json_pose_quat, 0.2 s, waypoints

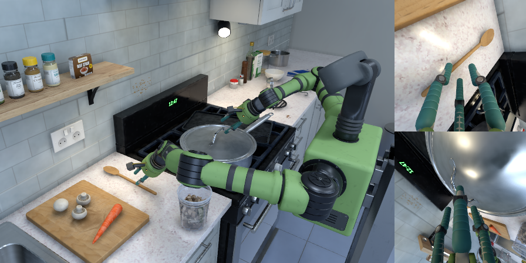R 511 -210 1111, 70 0 -72, -72 0 -70, 52. L 715 127 963, 64 -3 -77, 76 -3 64, 38. Camera 2 886 1722, 46 -76 -47, -85 -53 3
{"right": {"position": [0.511, -0.210, 1.111], "rotation": [0.265, -0.655, 0.656, -0.266], "gripper": 0.052}, "left": {"position": [0.715, 0.127, 0.963], "rotation": [0.247, 0.679, 0.650, 0.237], "gripper": 0.038}}

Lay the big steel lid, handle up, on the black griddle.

{"right": {"position": [0.527, -0.209, 1.094], "rotation": [0.267, -0.661, 0.650, -0.264], "gripper": 0.046}, "left": {"position": [0.719, 0.125, 0.946], "gripper": 0.035}}
